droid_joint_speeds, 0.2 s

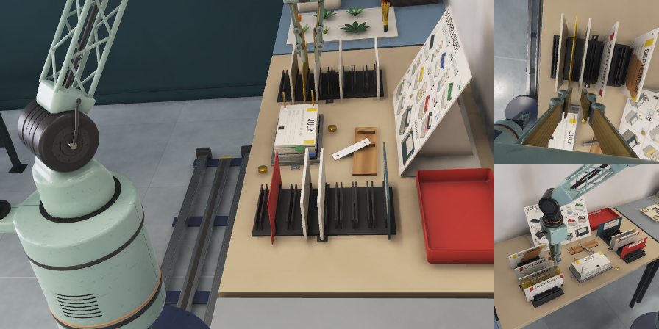R joints 43 33 99 -1 49 -43, 582 -527 163, -2 1 -100, 0 -100 -1, 24. Torso joints 12. Camera -1107 -678 942, 81 19 -56, 13 -98 -13

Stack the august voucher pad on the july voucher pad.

[-0.17, 0.27, -0.47, 0.00, 0.19, 0.17, 0.86, 0.000]
